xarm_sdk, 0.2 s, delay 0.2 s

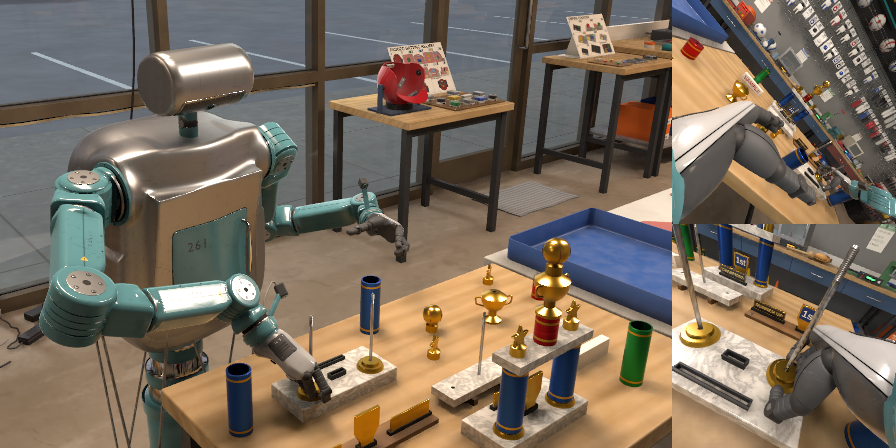R 495 -80 29, 9 38 -92, 98 -21 1, 30, tips 15 16 108, 16 77 108, 7 46 63. L 323 328 149, 25 -97 3, -96 -24 14, 96, tips 15 12 123, 21 -106 124, 4 -106 125. Base. Camera 1222 -909 781, -59 72 -36, 77 64 1
right.set_servo_cartesian([494.6, -79.5, 28.8, 179.6, -23.1, 78.3])
right.set_gripper_position(265)
right.move_thumb(15.3, 16.4, 107.5)
right.move_index(15.9, 77.1, 108.2)
right.move_middle(6.5, 45.6, 62.8)
left.set_servo_cartesian([322.6, 328.2, 149.3, 76.1, -81.8, 28.0])
left.set_gripper_position(850)
left.move_thumb(15.2, 11.9, 123.1)
left.move_index(21.2, -105.6, 124.3)
left.move_middle(4.1, -106.1, 125.3)
base.move(0.0, 0.0, 0.0)

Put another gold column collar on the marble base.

right.set_servo_cartesian([494.0, -80.9, 36.3, 179.6, -23.1, 78.3])
right.set_gripper_position(297)
right.move_thumb(14.8, 13.5, 108.7)
right.move_index(15.5, 78.3, 108.2)
right.move_middle(6.6, 45.6, 62.7)
